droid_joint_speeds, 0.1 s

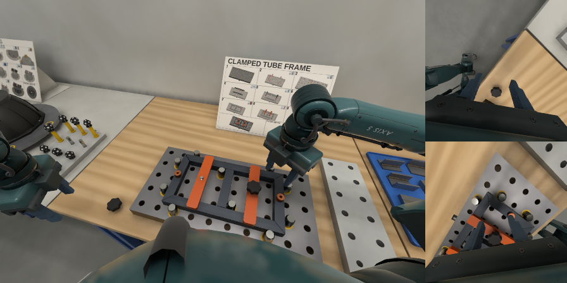R joints 65 65 -64 135 -96 99 134, 322 -237 977, 0 0 -100, -92 -39 0, 50. L joints 71 75 -76 124 -97 89 137, 360 314 953, 1 0 -100, 100 -3 1, 60. Torso joints 419. Base. Head -11 45. Camera 109 -16 1349, 69 -14 -71, -20 -98 0

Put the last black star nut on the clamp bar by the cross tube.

[-0.16, 0.83, 0.20, -0.27, 0.19, -0.32, -0.02, 0.54, -0.14, -0.67, -0.13, -0.12, -0.32, 0.00, 0.15, 0.46, 0.000, 0.000, 0.000, 0.00, 0.00, 0.00]
